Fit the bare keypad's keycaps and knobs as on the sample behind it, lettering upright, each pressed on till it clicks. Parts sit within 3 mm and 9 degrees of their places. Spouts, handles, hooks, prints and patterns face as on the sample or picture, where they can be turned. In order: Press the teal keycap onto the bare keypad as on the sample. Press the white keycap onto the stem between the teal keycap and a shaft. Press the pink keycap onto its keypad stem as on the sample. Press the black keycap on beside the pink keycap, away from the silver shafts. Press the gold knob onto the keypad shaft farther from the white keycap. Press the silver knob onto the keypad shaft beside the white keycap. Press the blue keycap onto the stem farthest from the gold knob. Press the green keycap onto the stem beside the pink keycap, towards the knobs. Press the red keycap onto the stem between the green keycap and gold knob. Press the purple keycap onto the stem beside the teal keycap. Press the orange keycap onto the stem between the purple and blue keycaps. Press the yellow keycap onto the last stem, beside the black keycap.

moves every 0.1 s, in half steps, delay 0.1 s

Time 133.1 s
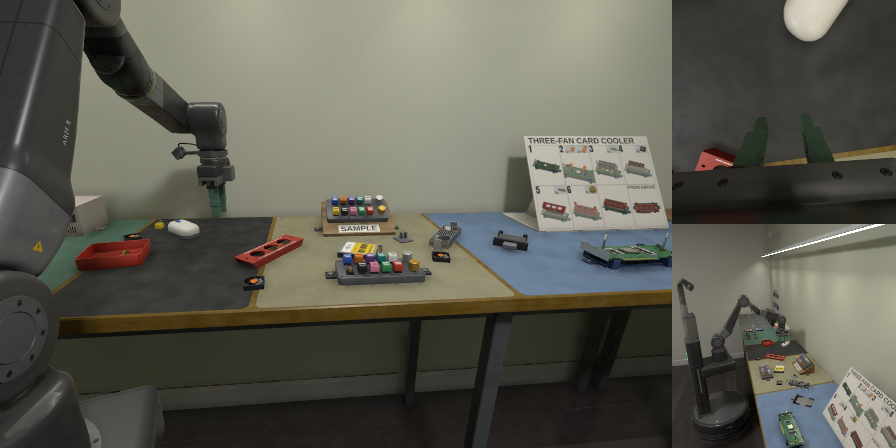C518 R427562461501600500500500600034e416459378

R405498545500504503500
R406498544
R406500544500502500500
R406500544500502500500
R406500544502504501500
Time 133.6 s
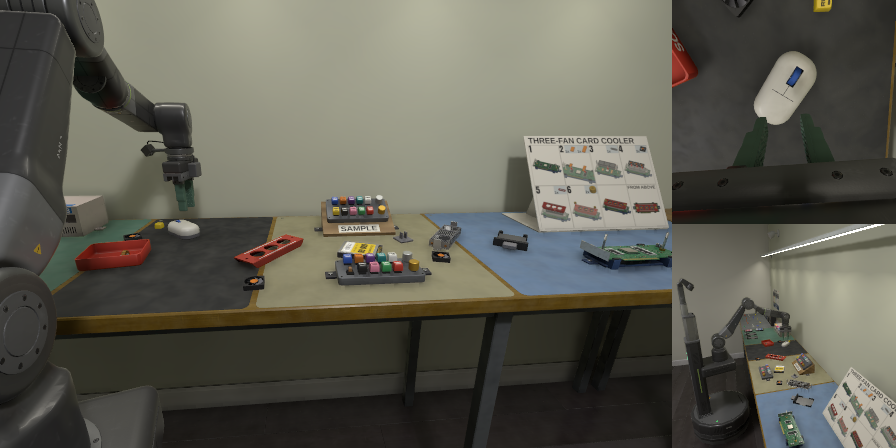C518 R401562474500600499503501600034e404467387

R406502544
R412512541502502501500
R423522536500502500500
R446532525500502500500
R465538515502502501500
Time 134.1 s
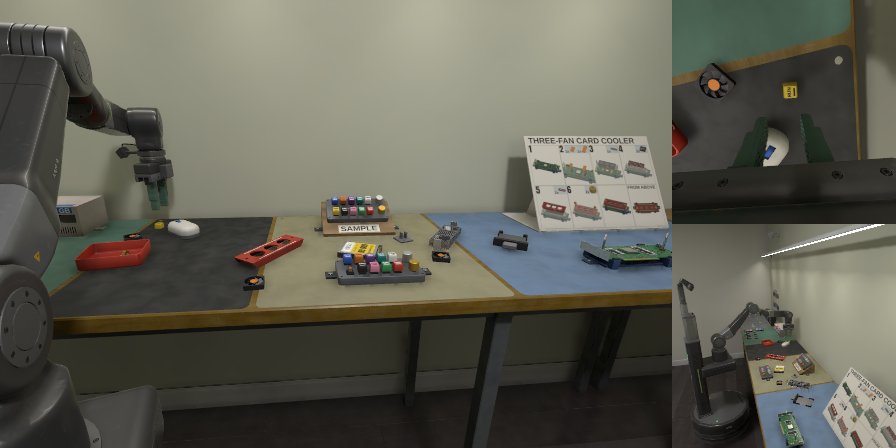C518 R377565485500600499506501600034e391481396

R484530506502502501500
R494520501
R500510500
hold
hold
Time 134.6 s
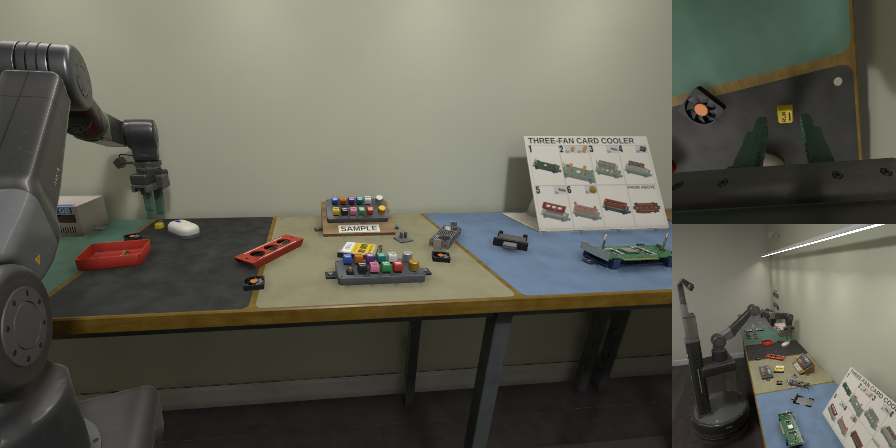C518 R374572487500600500507500600034e388486399

hold
hold
hold
R502498497
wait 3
R501510498
R503522500500502500500
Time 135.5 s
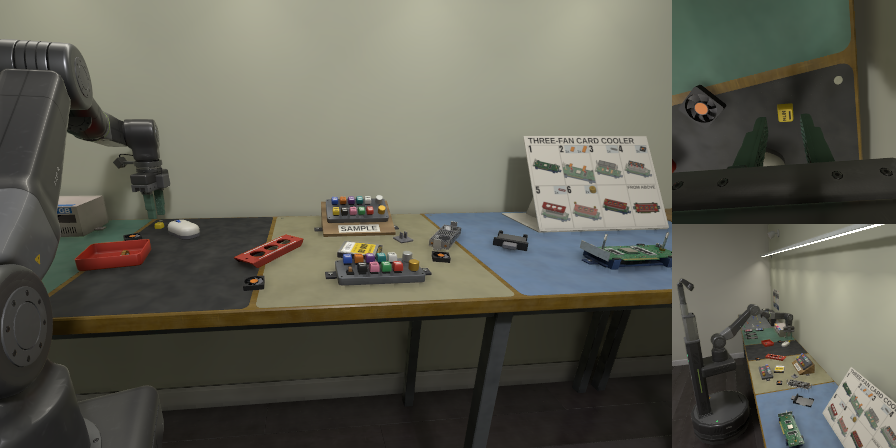C518 R374572486500600500507500600034e388486399

R502528501
R500526500
R500520497
R501512498
R501504498
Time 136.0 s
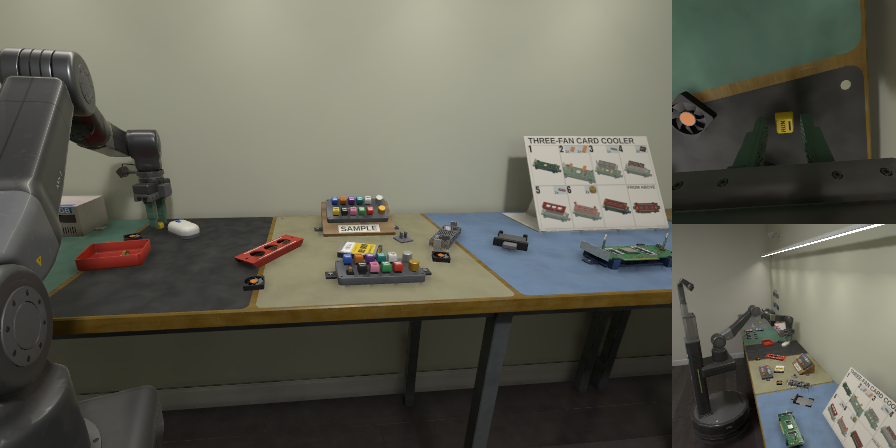C518 R374579487500600500508500600034e388488400

hold
R500498497500500500478
hold
hold
hold
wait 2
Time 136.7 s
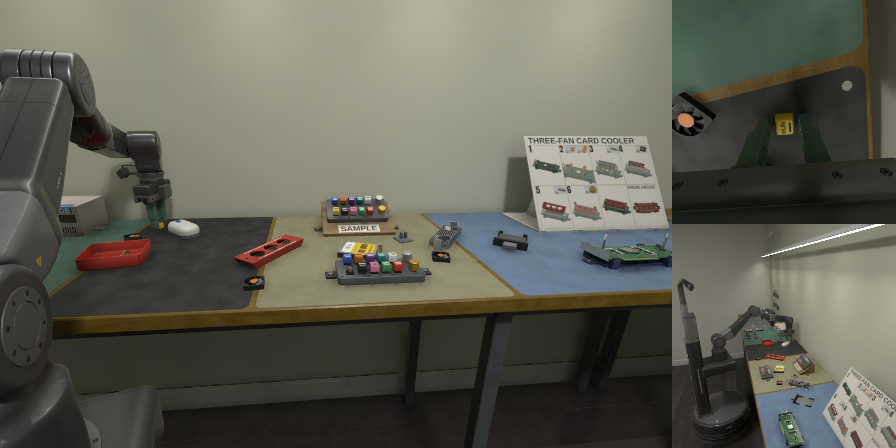C518 R374579487500600500508500600019e388488400

hold
hold
R501484498
R501468498
R505446496500508500500
R510434492500518500500
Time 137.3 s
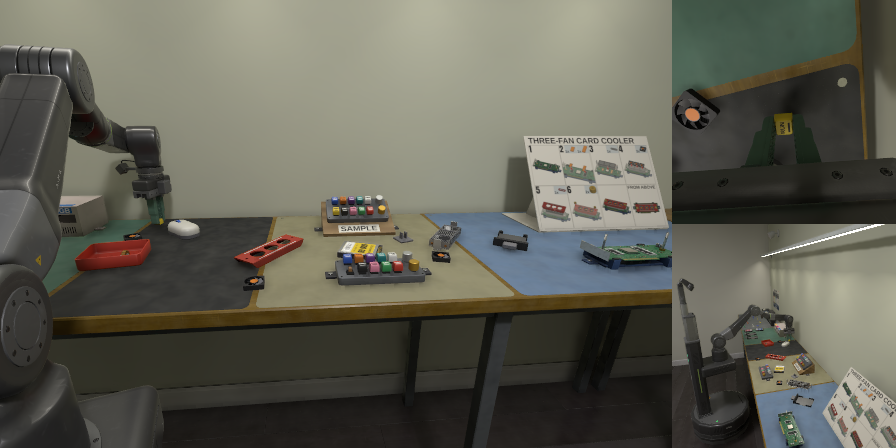C518 R375575486500600500508500600018e388487400

R527438482500528500500
R544452472500534500500
R556468466500538500500
R561482462500538500500
R564492462500536500500
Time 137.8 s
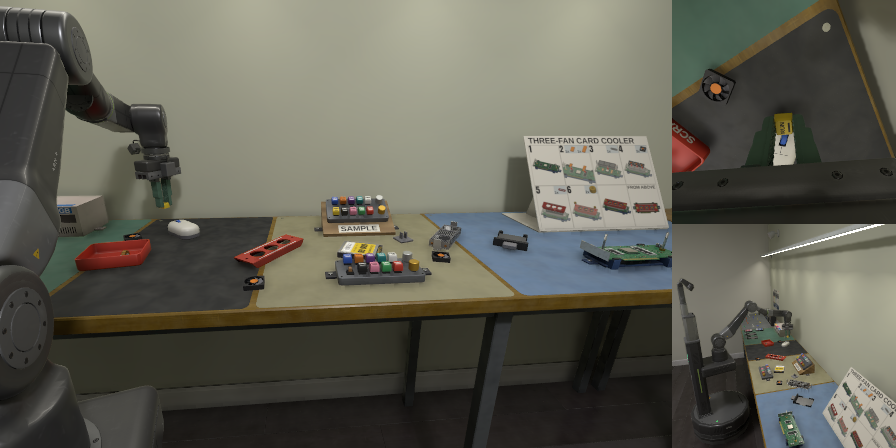C518 R385562480500600500537500593018e394476393

R562496461500536500500
R562498461500538500500
R565498460498538499500
R565498460498536499500
R564500462500536500500
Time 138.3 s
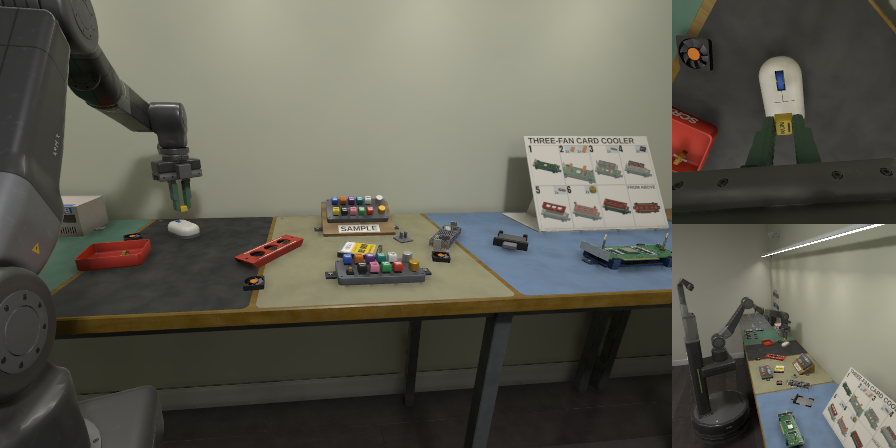C518 R403562470500600500568500574018e403466385

R562498461500536500500
R562498461500536500500
R565498460500538500500
R564498462500538500500
R562498461498536499500
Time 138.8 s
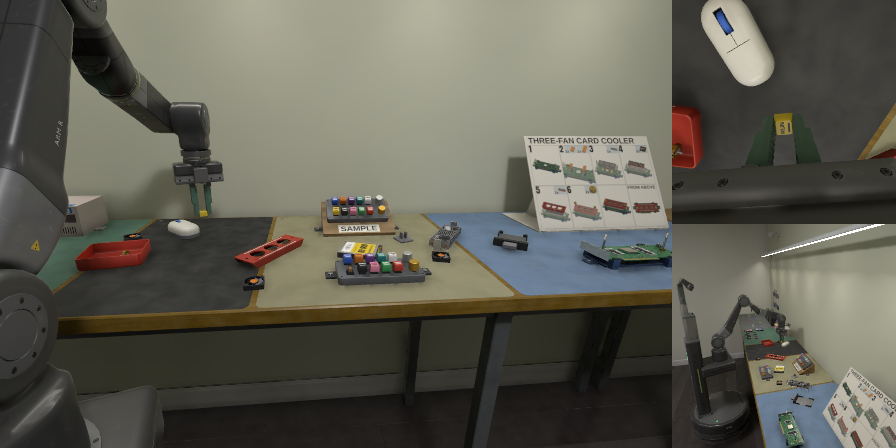C518 R420562460499600500589501545018e411460378

R562498461500536497500
R565498460501536498500
R565498460500536500500
R562498461500538500500
R562498461500538500500
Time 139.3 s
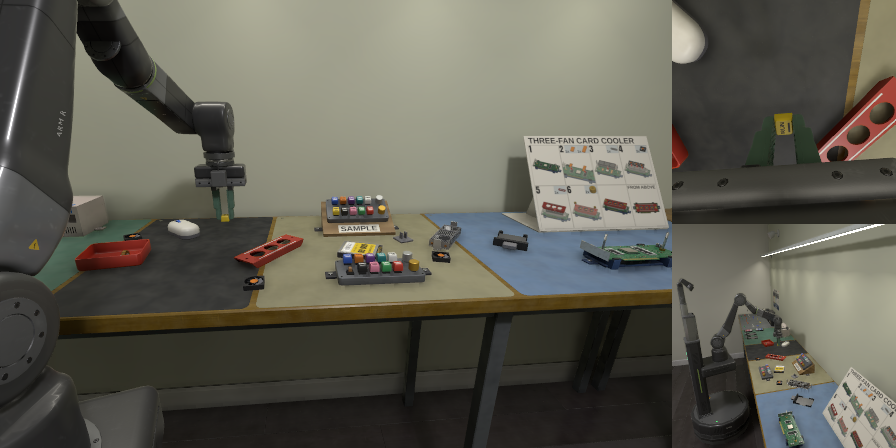C518 R438562449500600500599500512018e419455372

R562498461500536500500
R562498461498536499500
R562500461498536499500
R562500461500536500500
R563498459500538500500
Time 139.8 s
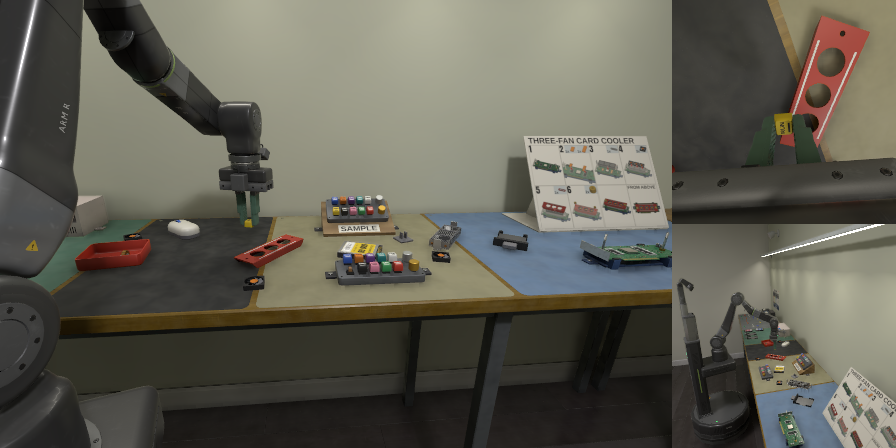C518 R455562439500600500597500477018e426452367

R563496459501538498500
R562498461501536498500
R562500461498536499500
R564498462498536499500
R562498461500536500500
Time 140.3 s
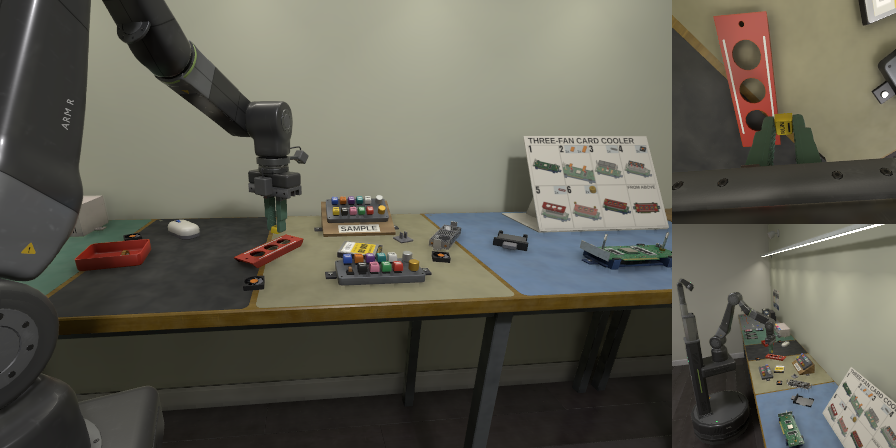C518 R475562427500600500581500441018e435451362

R562498461500538500500
R562498461500538500500
R562498461500536500500
R562498461501536498500
R562498461500536497500
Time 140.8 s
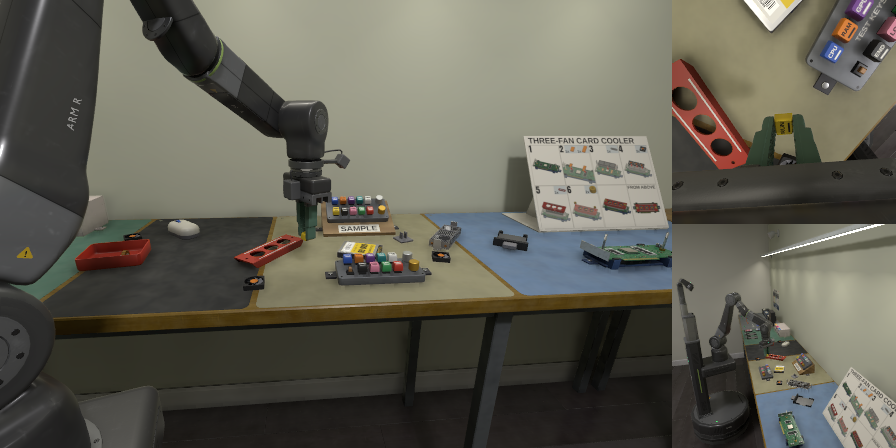C518 R491562418499600500558501419018e441451359

R562500461498536499500
R561504462500538500500
R560508464500538500500
R550520467500536500500
R540528474500534500500
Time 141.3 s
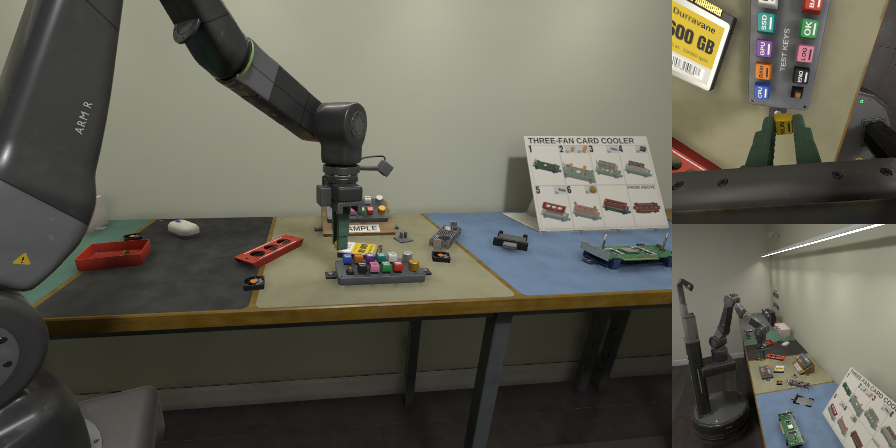C518 R508563408499600500526500403018e449452357

R522526486500526497500
R507520493500516497500
R498510499
R498502499
hold
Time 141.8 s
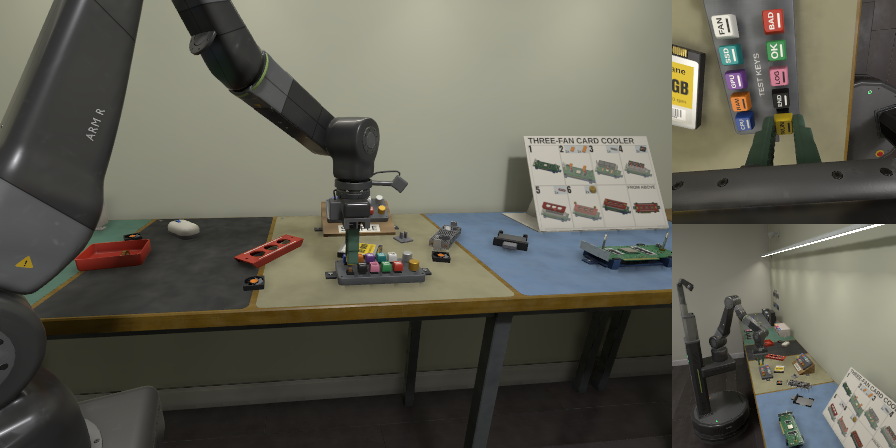C518 R512569405500600500509500400018e454455359

hold
hold
hold
R496500499
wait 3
R497504500
R497512500500502500500
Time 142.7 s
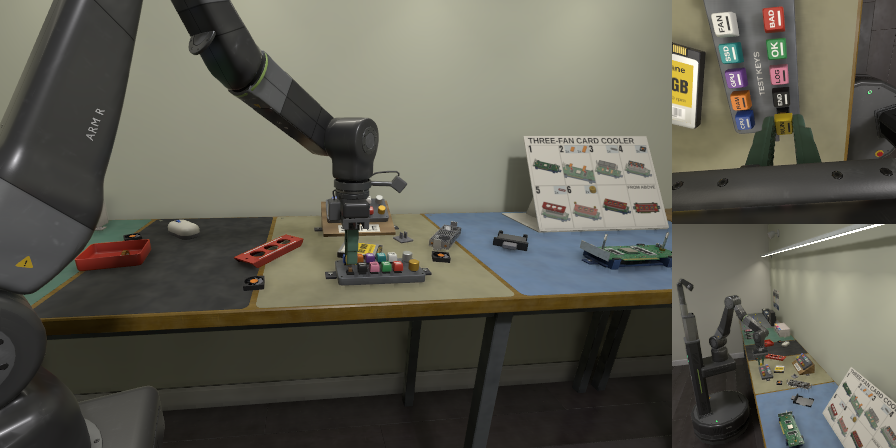C518 R512569405500600500509500400018e454455359

R498514499
R498510499
R498508499
R498510499
R498512499
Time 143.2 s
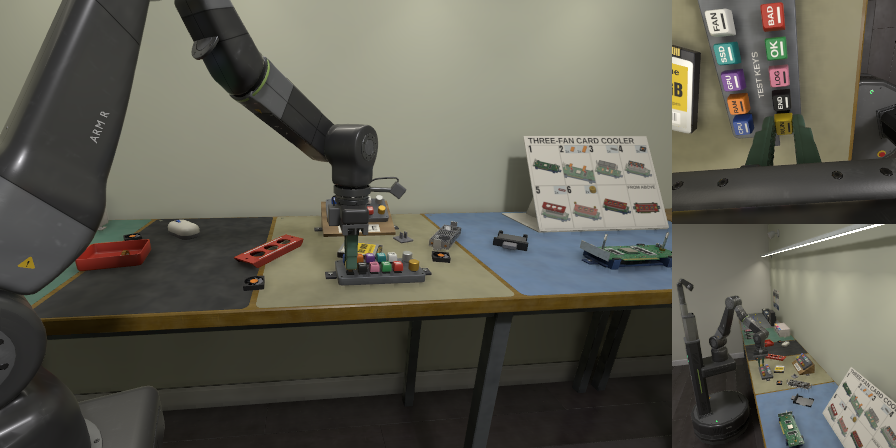C518 R512572405500600500508500400018e455456360

R498514499
R498518499
R498522499
R498524499
R498524499
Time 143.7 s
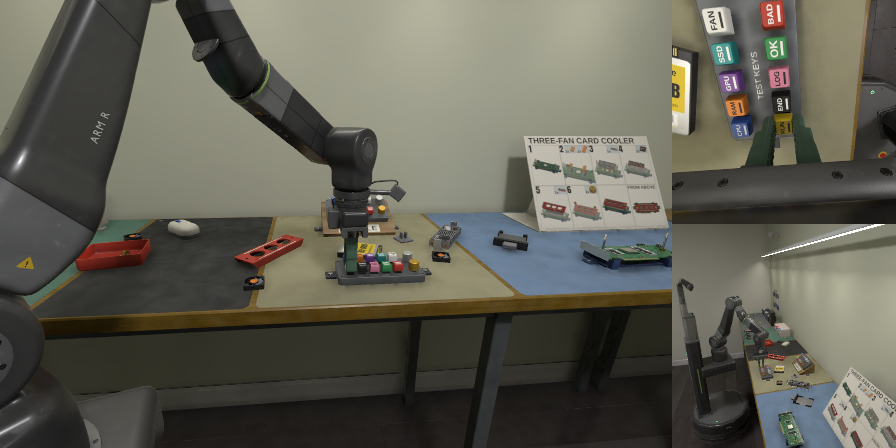C518 R512573405500600500509500400018e455456361

R498524499
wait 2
R498512499
R498502499499500502510
R498500499
hold
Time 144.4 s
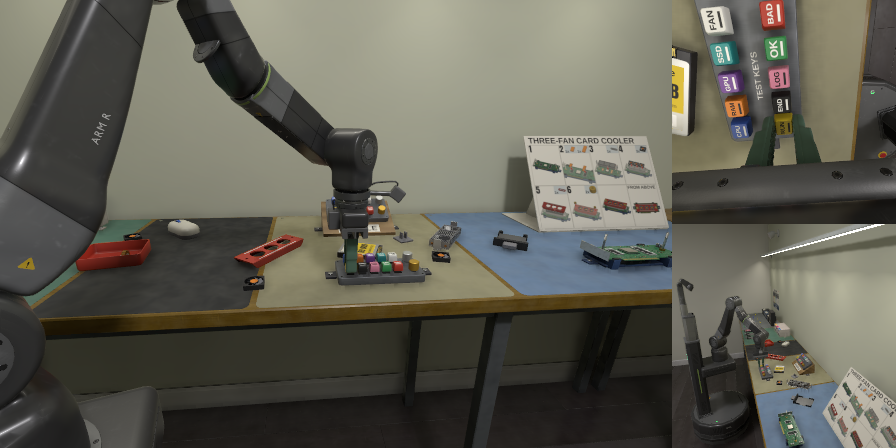C518 R512574405500600500509500400018e455456361

hold
R498498499
hold
R498494499500500500506
R500474500
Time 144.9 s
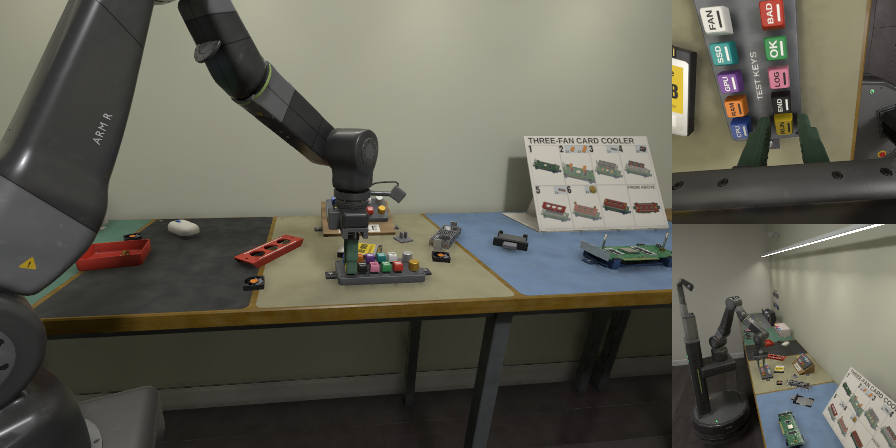C518 R512574405500600500509500400034e455456361

R500450500
R498432499
R497422498
R498418499
R498420499
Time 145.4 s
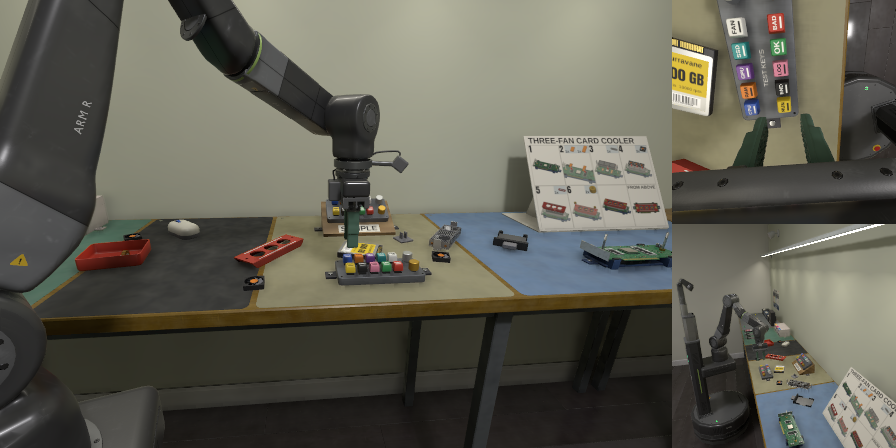C518 R512557405500600500509500400034e451452355

R500428497
R500442497
R498468499
hold
hold
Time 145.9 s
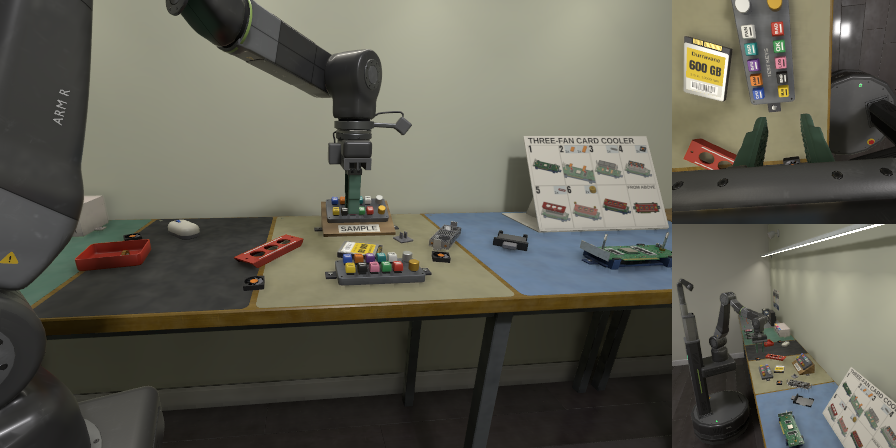C518 R512543405500600500509500400034e447448350

hold
R498498499
hold
hold
hold
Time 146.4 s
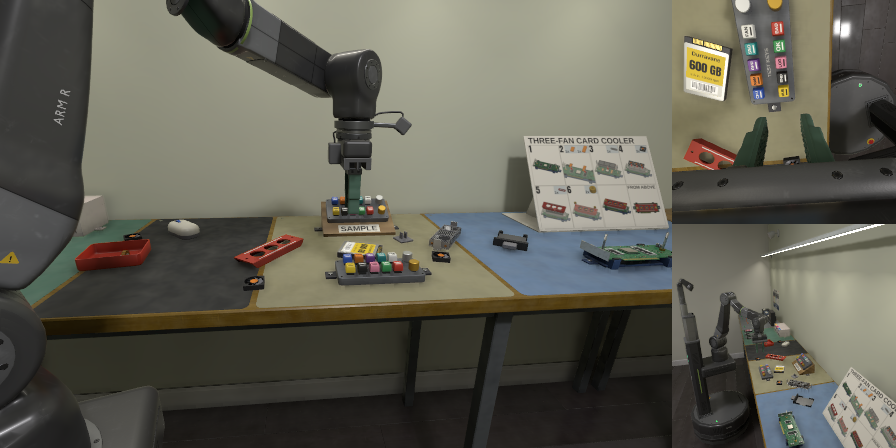C518 R512543405500600500509500400034e447448350

hold
hold
hold
hold
hold
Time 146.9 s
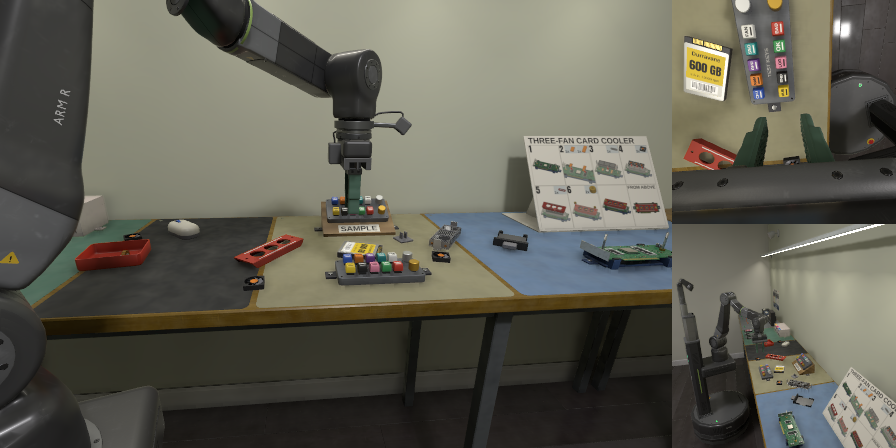C518 R512543405500600500509500400034e447448350

done
